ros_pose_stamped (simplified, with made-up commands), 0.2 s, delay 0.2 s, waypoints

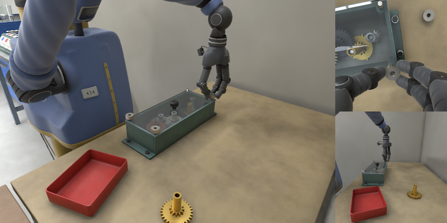R 593 205 926, 0 -1 -100, 23 97 -1, 17, tips 0 -20 176, 15 19 177, -15 19 178. Base. Camera 1000 -501 1283, -58 65 -48, 74 67 0
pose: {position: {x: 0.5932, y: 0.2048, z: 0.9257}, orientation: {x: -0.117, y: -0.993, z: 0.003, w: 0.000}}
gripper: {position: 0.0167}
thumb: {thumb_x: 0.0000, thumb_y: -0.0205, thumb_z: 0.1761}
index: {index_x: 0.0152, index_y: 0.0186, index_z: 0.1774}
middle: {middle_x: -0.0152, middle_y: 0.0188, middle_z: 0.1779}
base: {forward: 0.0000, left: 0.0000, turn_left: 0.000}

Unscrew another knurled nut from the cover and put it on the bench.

pose: {position: {x: 0.5960, y: 0.2055, z: 0.9258}, orientation: {x: 0.287, y: -0.958, z: 0.002, w: 0.001}}
gripper: {position: 0.0023}
thumb: {thumb_x: 0.0000, thumb_y: -0.0100, thumb_z: 0.1719}
index: {index_x: 0.0152, index_y: 0.0109, index_z: 0.1748}
middle: {middle_x: -0.0152, middle_y: 0.0099, middle_z: 0.1748}
base: {forward: -0.0007, left: 0.0002, turn_left: 0.000}
